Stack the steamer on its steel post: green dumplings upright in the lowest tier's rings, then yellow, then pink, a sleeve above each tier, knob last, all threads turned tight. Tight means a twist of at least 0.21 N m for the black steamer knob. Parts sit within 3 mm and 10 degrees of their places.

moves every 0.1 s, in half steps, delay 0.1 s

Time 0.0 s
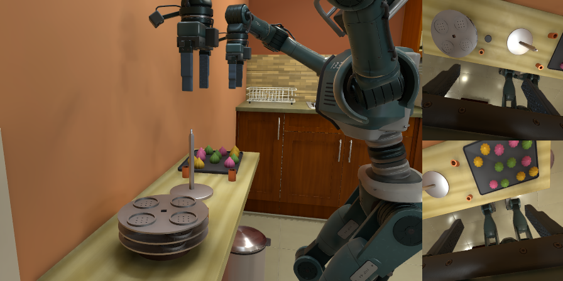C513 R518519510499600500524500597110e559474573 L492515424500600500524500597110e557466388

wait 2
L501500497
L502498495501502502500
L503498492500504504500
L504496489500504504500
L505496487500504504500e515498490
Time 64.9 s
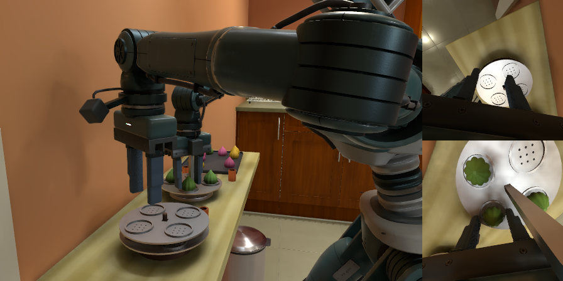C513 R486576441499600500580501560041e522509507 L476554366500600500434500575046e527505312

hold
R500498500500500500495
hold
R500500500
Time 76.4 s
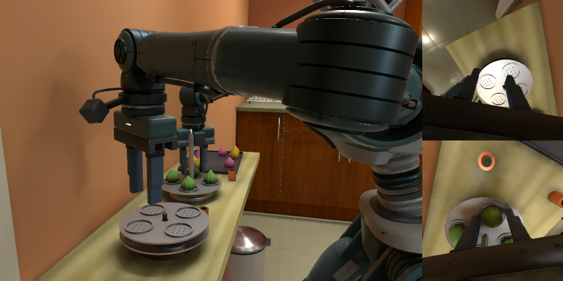C513 R487577468499600500589501546046e531509529 L476554366500600500434500575046e527504312

hold
R500486500
R500472500500500500492
R499456507496504497500
R498448514493512495500
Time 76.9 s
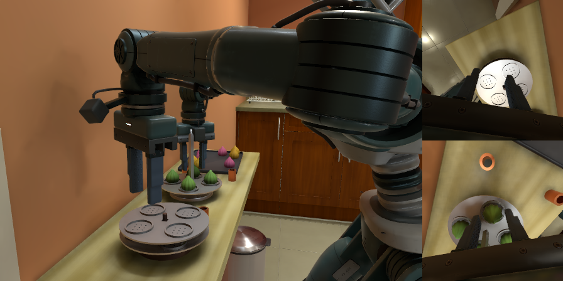C513 R487571468500600499589501545038e532507529 L476554366500600500434500575046e527504312

R493462521488520495500
R491486527484526495500
R492498529479528494500
R493502526479530494500
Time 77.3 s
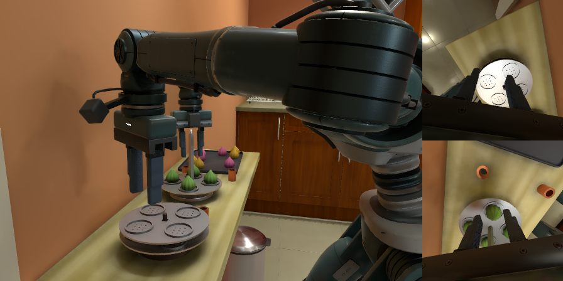C513 R486566474503599487596501528038e536507536 L476554366500600500434500575046e527504312

R490504525480530496500
R489506523480528496500
R489508523479528497500
R489508523479530499500
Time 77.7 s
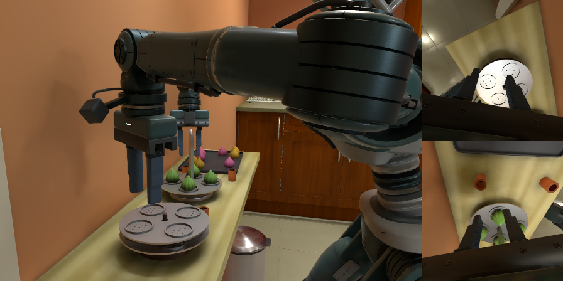C513 R483567479501596471600501505038e542512542 L476554366500600500434500575046e527504312

R489510523480530501500
R489512523481528503500
R487516524481528503500e536514529
R489522523481528503500
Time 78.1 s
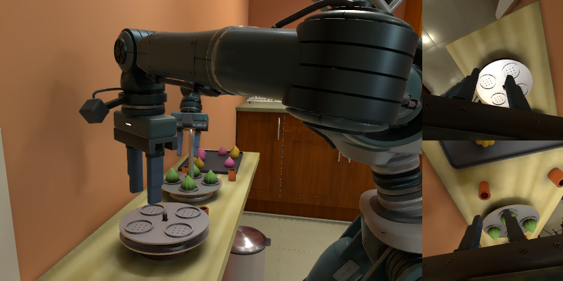C513 R481570484492590457598501482038e549516548 L476554366500600500434500575046e527504312

R491526518486520503500
R495524512493510504500
R498516505
hold
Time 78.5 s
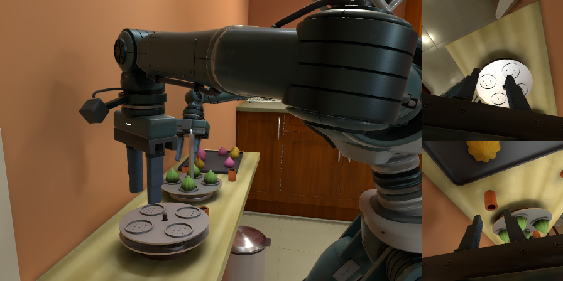C513 R479574487486587452596501473038e552519551 L476554366500600500434500575046e527504312

hold
hold
R501510497
R501520497
R502532499
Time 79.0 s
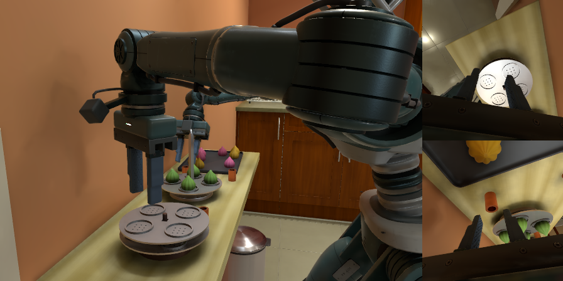C513 R480576487486587452596501473038e552520551 L476554366500600500434500575046e527504312

R500538500
R500530500
R500516500
hold
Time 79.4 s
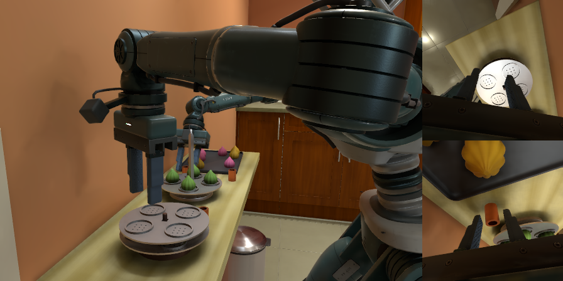C513 R480582487486587452596501473038e552523550 L476554366500600500434500575046e527504312

hold
R500500500500502500481
hold
hold
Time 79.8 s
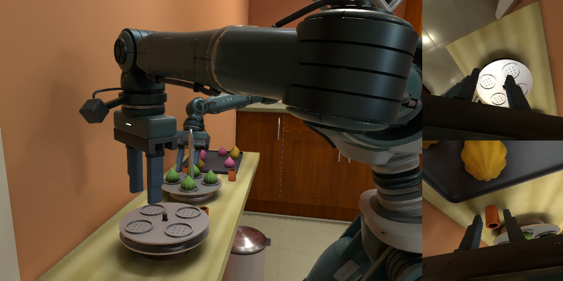C513 R480583487485587452596501472028e552523550 L476554366500600500434500575046e527504312

hold
R500498500
R500488500
R500474500500500500496
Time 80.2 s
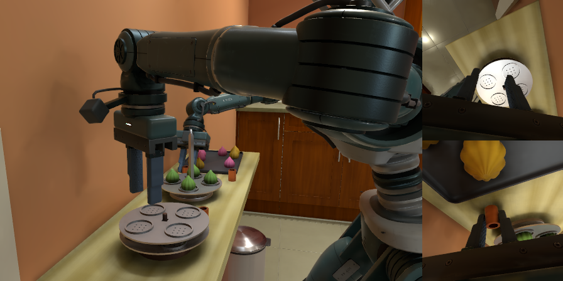C513 R480583487485587452596501472022e552522550 L476554366500600500434500575046e527504312

R501450497500502500500
R500428496500506500500
R501414488500516500500
R503408479499524498500e503452505
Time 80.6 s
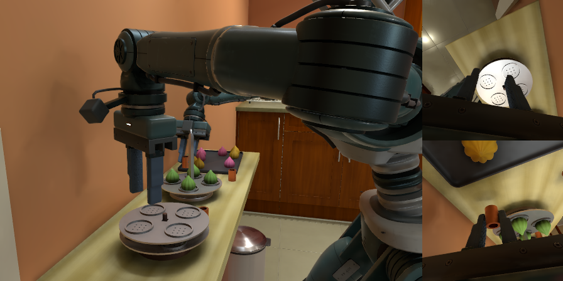C513 R480572486484587453595501470022e553518551 L476554366500600500434500575046e527504312

R504406467500528500500e497450499
R504412458500532500500e492452493
R508420447500532500500e487450486
R509424437500532500500
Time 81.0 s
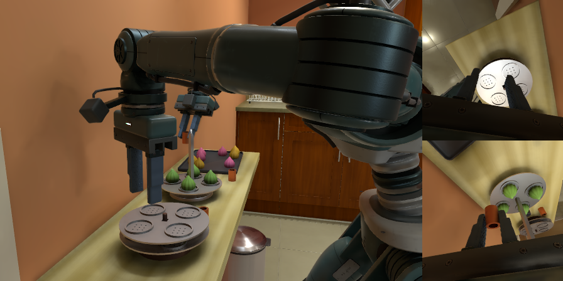C513 R481550478473587458585501448022e552505550 L476554366500600500434500575046e527504312

R512432429500532500500
R515440426499532498500
R513456427499524498500
R512474434500514500500
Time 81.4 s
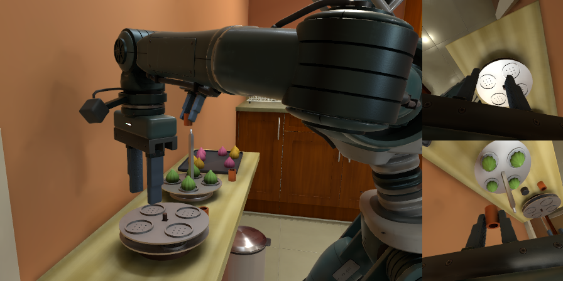C513 R483537464465587464572501431022e547496545 L476554366500600500434500575046e527504312

R509498455498508501500
R504514480
R500512496
R500504500500500500500
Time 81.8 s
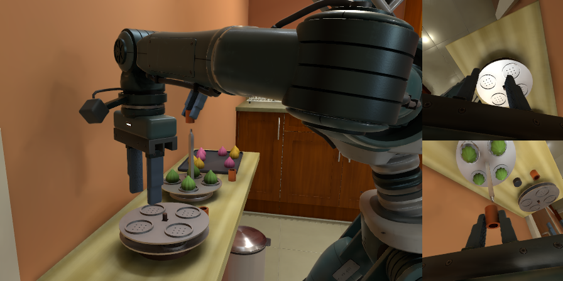C513 R485536454463586466567500426022e542493539 L476554366500600500434500575046e527504312

hold
hold
R504506498
R505512496
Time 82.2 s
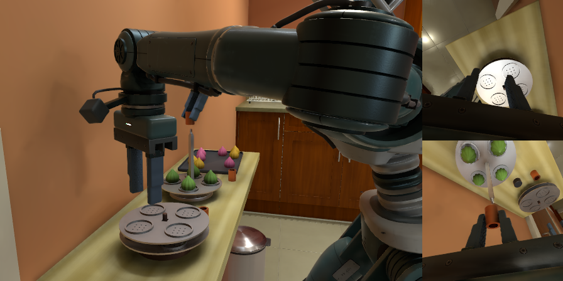C513 R485536454462586467567500426022e542493539 L476554366500600500434500575046e527504312

R503518496
R502518499
R500518500
R498520501
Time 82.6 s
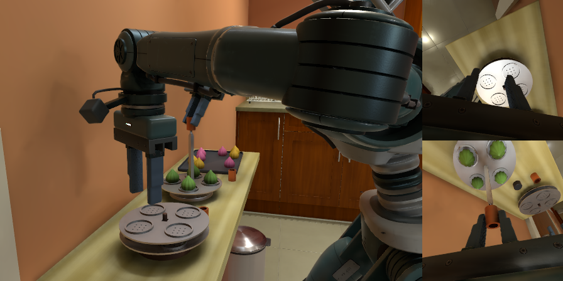C513 R486540454463586466567500426022e541495539 L476554366500600500434500575046e527504312

R500522500
R500524500e499502498
R500536500
R500548500
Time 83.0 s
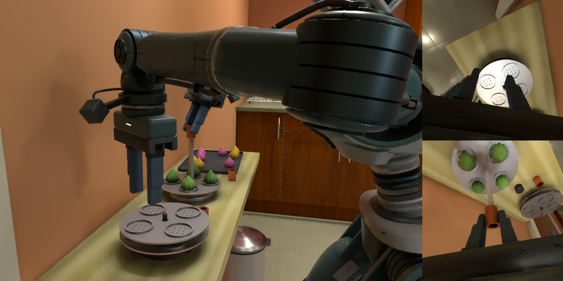C513 R486545454463586466567500426022e541496539 L476554366500600500434500575046e527504312

R500558500
R498562501502502499500
R498564501
R498564501
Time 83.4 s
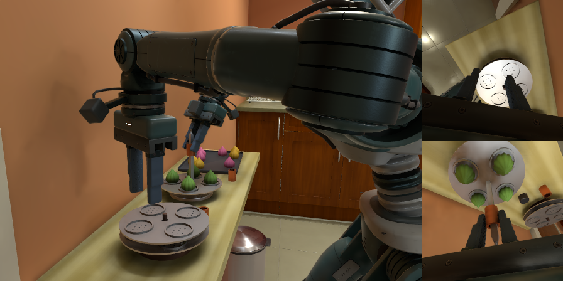C513 R486560454463587467567501426022e539504539 L476554366500600500434500575046e527504312

R498562501
R500558500
R501546502
R501532502
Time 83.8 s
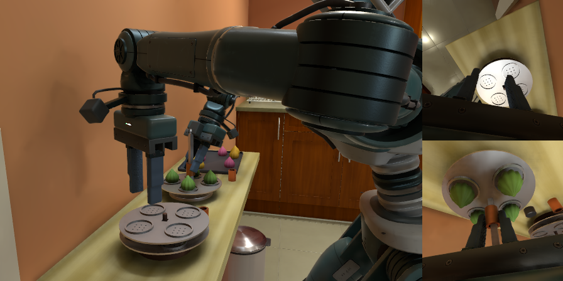C513 R486572453463587467567500426022e538511539 L476554366500600500434500575046e527504312

R498518501
R498510501501500502513e497500499
R501504502e499494498 Le502494499
R502502499500500500500
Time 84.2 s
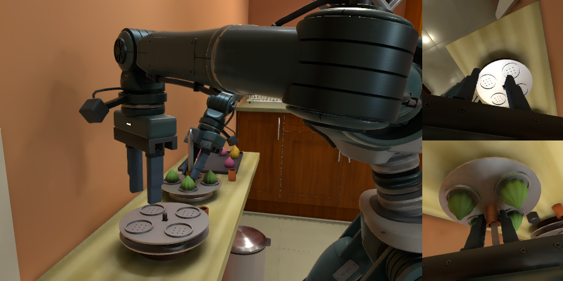C513 R486575454462586467567501426034e538511538 L476554366500600500434500575046e527504312

R500500500
hold
hold
hold
R502490499 L501492506500490500504
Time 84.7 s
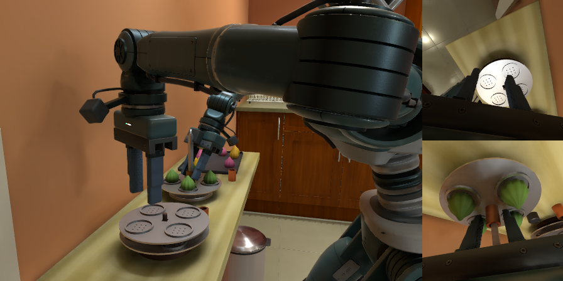C513 R486575454462587467567501426035e538511538 L476554366500600500434500575046e527504312

R503474501500500500510 L502486513500480500500
R507454510502496499500 L503496525500474500500
R514444524503492496500 L505512533500470500500
R527454540505484493500 L506522535502466499500
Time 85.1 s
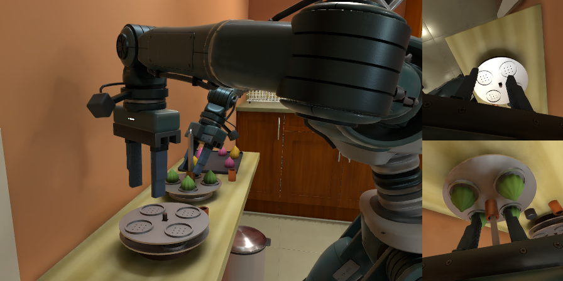C513 R487568455463587467568501427045e541506541 L476553370500600500423500564050e524503314

R536470551509474491500 L505526533502464499500
R534482550511470490500 L503532530500466500500
R530492548511470490500 L503536523500466500500
R528494544511470490500 L501538515502466499500
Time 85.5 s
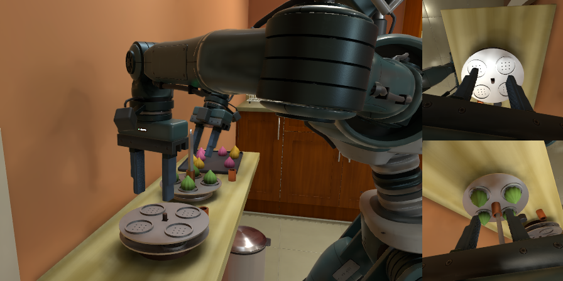C513 R494562466475591468581501441045e549504548 L477559377500600500409500541050e521503317

R527494545513468491500e520490514 L501538511503466501500
R523496547514468493500e520486513 L501534506501472502500
R519496548514470493500 L499528503500478500500
R516496550514470493500 L501516502
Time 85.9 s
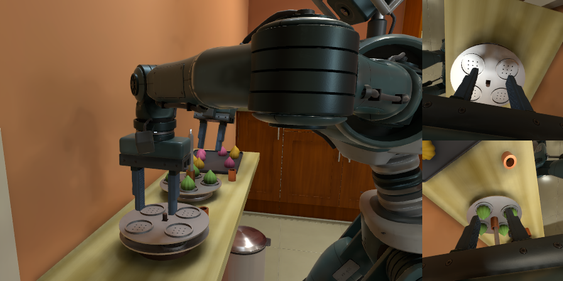C513 R499561476488595473593501462045e553502551 L477567379500600500402500518050e519505317

R514498551515470495500
R510498553514470497500 L500500500500500500500
R506498553514470497500
R503498552514470497500
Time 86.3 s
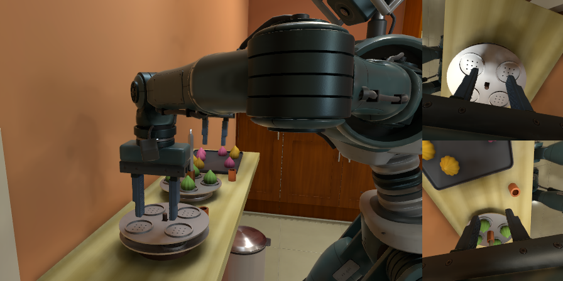C513 R502560488496598482599501484045e556501553 L477569379500600500401500515050e519506317

R500498554515470499500
R497498557515470499500
R495498558515470499500
R491498564514474502500e518492509
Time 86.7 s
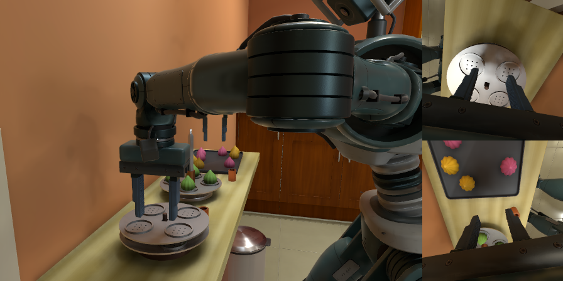C513 R502560500500600493600500508045e559501554 L477569379500600500401500515050e519506317

R491498569511478504500
R493498555507488501500
R496500533
R496500515
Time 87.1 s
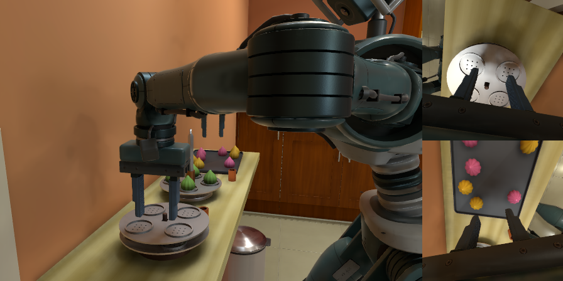C513 R500559513500600500598501521045e563501556 L477568379500600500401500515050e519506317

hold
hold
hold
R501500497500498500500 L504506498
L506512499
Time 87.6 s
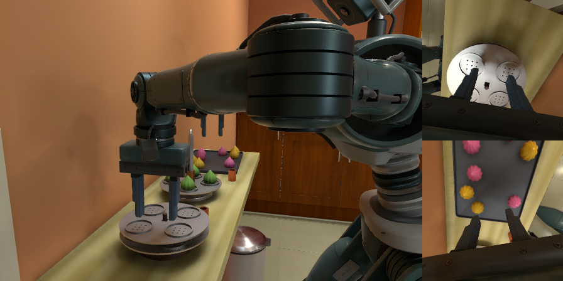C513 R500559515500600500598500521045e563501556 L477569379500600500401500515050e519506317

R500500500 L506522499500498500500
L504526500
L503520501
L500512500
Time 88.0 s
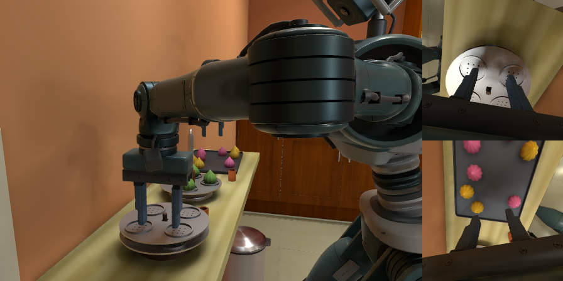C513 R500559514500600500598500522045e563501556 L479573379500600500401500514050e519507317

hold
hold
L500500500500500500460
L500500500500500500460
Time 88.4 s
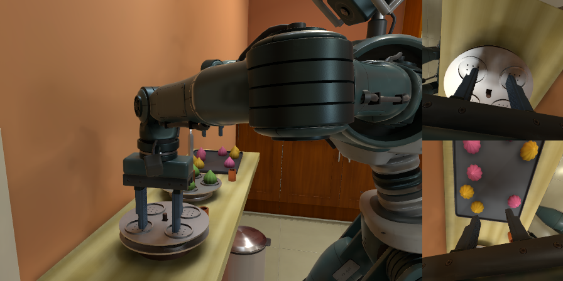C513 R500559514500600500598500522045e563501556 L479574379500600500401500514049e519507317

L500502500500500500460
L500502500500500500464
hold
hold
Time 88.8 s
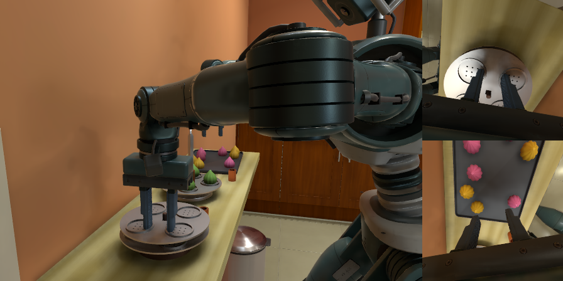C513 R500559514500600500598500522045e563501556 L479574378500600500401500514031e519507317

L500500500
L500494500
L500482500
L501468502
L501456502
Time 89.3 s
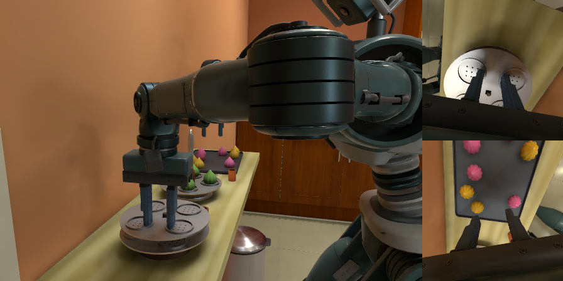C513 R500559514500600500598500522045e563501556 L479571379500600500401500514031e520507317

L501436506
L501420515500504500500
L501420538500510500500
L500426560500518500500e468460536
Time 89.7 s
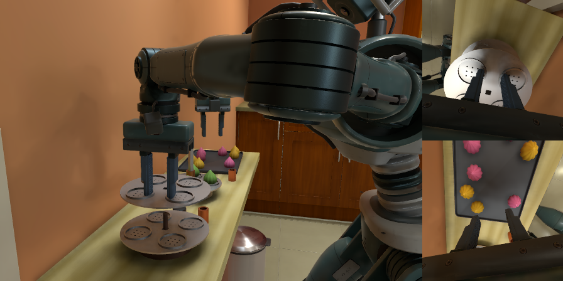C513 R500559514500600500598500522045e563501556 L479555383500600500402500518031e518502319

L503438579500524500500
R500500500 L504448589500530500500
L502460595500532500500
L503466597500532500500
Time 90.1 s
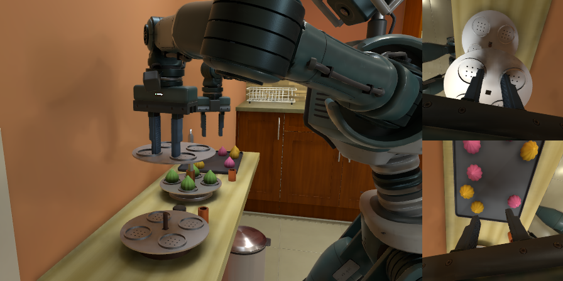C513 R500559514500600500598500522045e563501556 L479544399500600500407500536031e510495329

L504466598502532499500e462468581
L504466598503532501500
L503468597501532502500
L503470597500532500500
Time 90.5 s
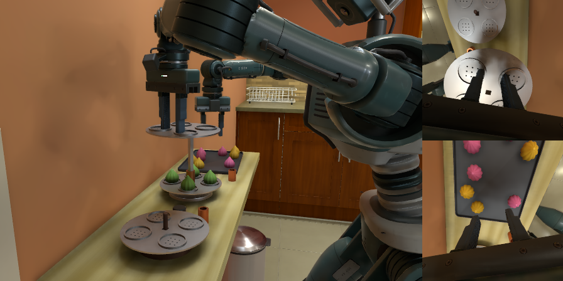C513 R500559514500600500598500522045e563501556 L480537421500600500418500558031e501489347

L504472598502528499500
L503478597502524499500
L502496581501516502500
L501510562501508502500
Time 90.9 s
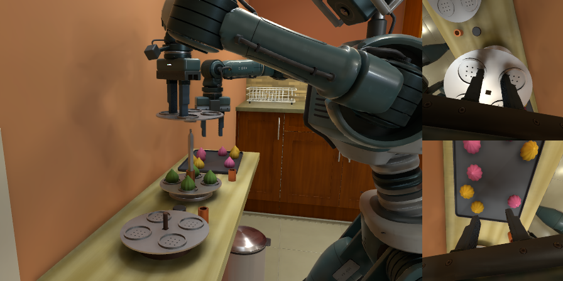C513 R500559514500600500598500522045e563501556 L480532444500600500432500574031e497486372

L500518536
L500518513502502499500
L501512502
hold
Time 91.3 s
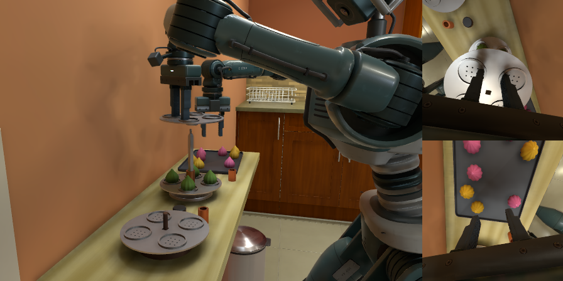C513 R500559514500600500598500522045e563501556 L480535449500600500434500575031e496487376

hold
hold
L498504496500498500500
L496510493502496499500
L497514495
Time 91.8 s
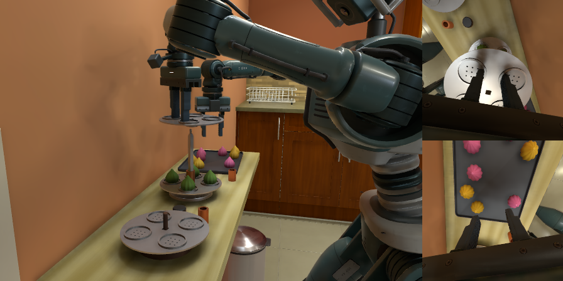C513 R500559514500600500598500522045e563501556 L480537448500600501433500574031e496488375

L499516498
L501518502
L501518502
L500518500e500502500
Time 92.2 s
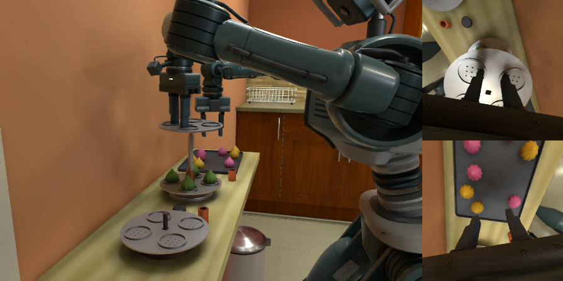C513 R500559514500600500598500522045e563501556 L480541448500600501433499574031e495490375

L500522500
L500530500
L502544499
L500554500
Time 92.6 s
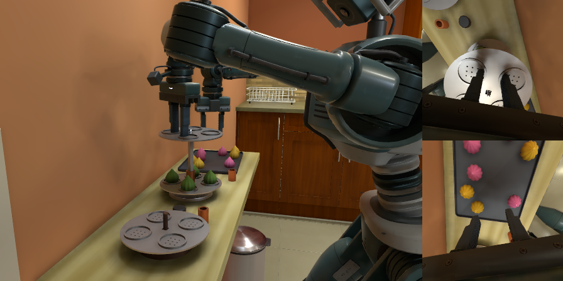C513 R500559514500600500598500522045e563501556 L479547448500600501433499574031e495491374

L500558500
L500558500
L500552500
L500540500
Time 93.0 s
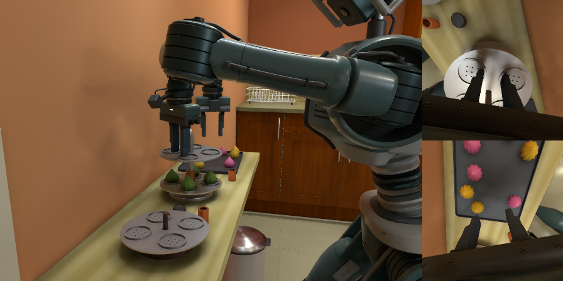C513 R500559514500600500598500522045e563501556 L480560448500600501433500574031e493498374

L500528500
L500516500
L501510502500500500510
L501504502500500500504
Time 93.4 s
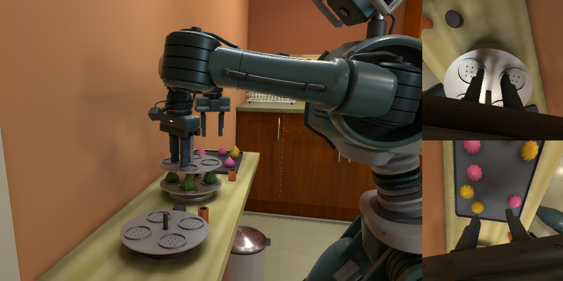C513 R500559514500600500598500522045e563501556 L480566448500600501433500574034e493501375

L500500500500500500509
L499496498
L500494500
hold
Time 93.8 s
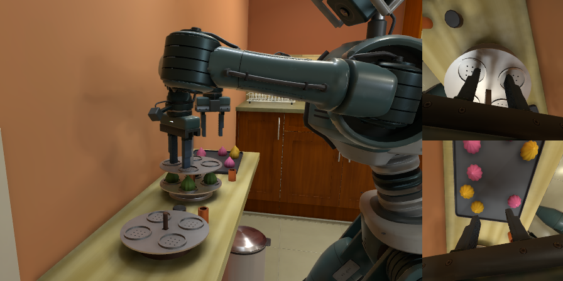C513 R500559514500600500598500522045e563501556 L479565448500600501433500574043e493501374

hold
hold
R502490504500500500503 L501488497
R507482510 L500474491500500500503
R524484531 L498466465
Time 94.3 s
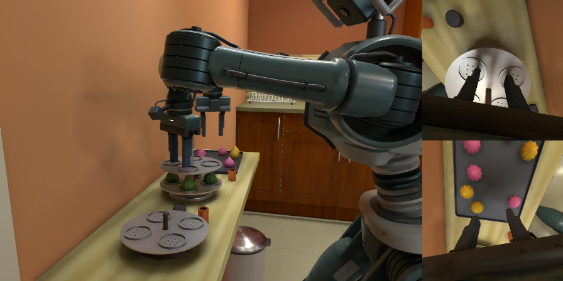C513 R500558515500600500598500522048e564500557 L480563448500600501433499574043e493500374

R539494552 L499466434
R550508565 L498476410e516482414
R556522573 L496488397
R554536574 L496496393
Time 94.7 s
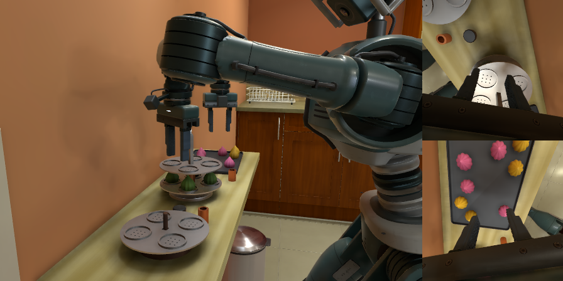C513 R507557525499600500598501521048e574502561 L479557435500600501433499574046e495497361

R551546568 L495500391
R539554552 L495502391
R527556536 L495502394498500501500
R514546520 L495502394
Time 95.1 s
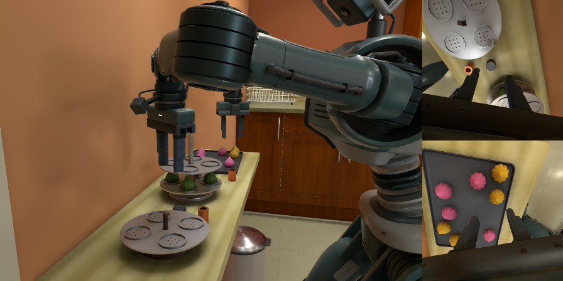C513 R519568540499600500598501522048e591509565 L479557408500600502433499574046e505500334

R506530508 L495502391497500499500e558510423
R501514502 L495502391e561508430
L497502394498500501500
L497504399
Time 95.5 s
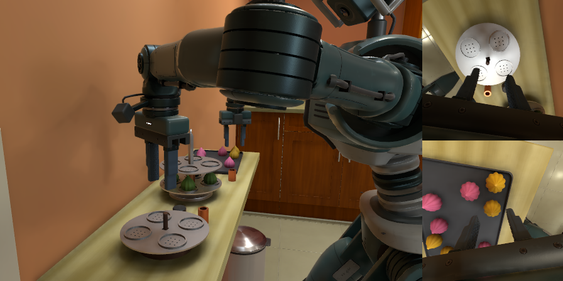C513 R520574542500600500598501522048e592510565 L478557387500600501433499574046e515502322

L497504412
L496504437
L498506463
L498504483
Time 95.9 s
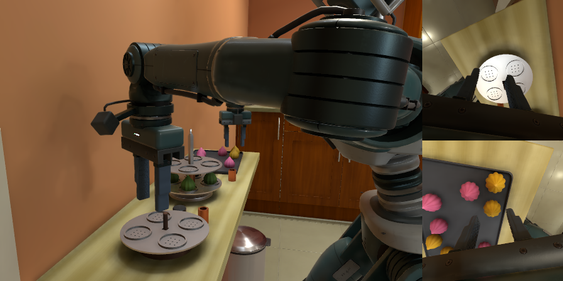C513 R520574542500600500598501522048e592510565 L478558368500600501433499574046e527506312

hold
hold
hold
R498512501
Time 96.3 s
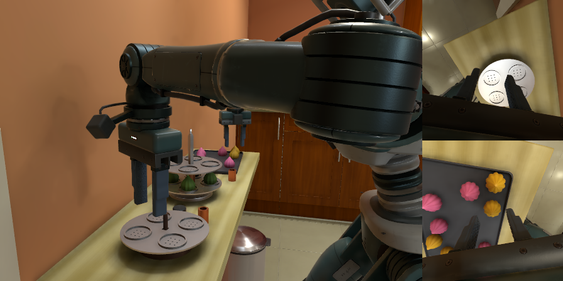C513 R520574542500600500598500522048e592510565 L477559366500600501433500574046e528506311

R498524501e497496499
R500534500
R498538501
R500530500
